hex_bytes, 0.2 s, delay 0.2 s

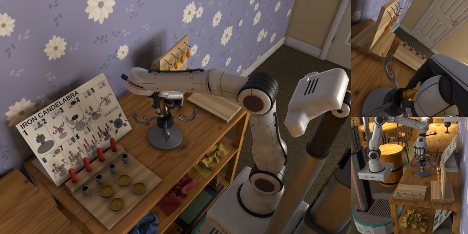R -31 982 981, 2 100 0, 70 -1 71, 10, tips 20 44 176, 23 87 178, 9 63 99, -14 58 88, -30 58 79. Base. Camera 1154, 1 72 69, 100 -1 0

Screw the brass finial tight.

800800800800800800E1E7C17F47FF84780E7FF800800800800800800800800800800800800
